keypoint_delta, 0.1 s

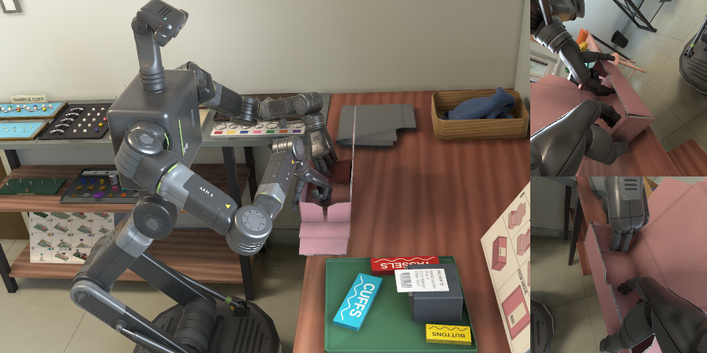R 24 1054 1536, -17 98 -13, 83 21 51, 89, tips 16 -3 125, 24 101 125, 7 101 125, -10 40 66, -21 39 59. L 92 1046 1697, 35 94 4, 11 -8 99, 19, tips 15 -33 123, 23 -68 125, 6 -67 125, -10 -41 60, -22 -40 55. Base. Camera 1083, -5 52 85, 99 10 0

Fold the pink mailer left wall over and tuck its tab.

R501516500485489491490505494t500500500i500501499m500505502r500500500l500500500 L502497513496504463499498496t502484494i499512497m500515494r500499499l500500499 B500500500
